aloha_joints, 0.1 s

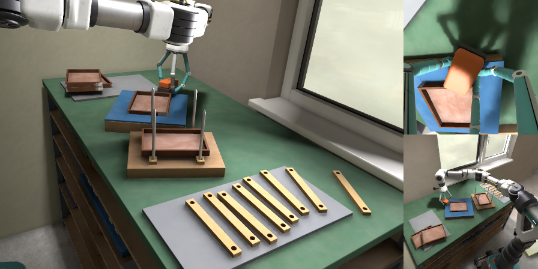R joints 69 70 -63 59 -94 96 -60, 514 -577 859, -10 11 -99, -68 -73 -1, 36, tips 0 -42 199, 6 14 194, -3 15 194. Torso joints 324. Base. Camera -722 -490 1290, 88 -16 -44, -14 -99 8
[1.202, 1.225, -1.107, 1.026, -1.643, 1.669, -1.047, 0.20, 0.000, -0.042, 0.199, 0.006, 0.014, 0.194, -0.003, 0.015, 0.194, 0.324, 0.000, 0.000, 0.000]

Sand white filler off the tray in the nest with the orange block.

[1.230, 1.189, -1.108, 0.936, -1.667, 1.688, -1.100, 0.12, 0.000, -0.004, 0.190, -0.004, -0.002, 0.188, -0.001, -0.013, 0.188, 0.324, 0.000, 0.000, -0.001]
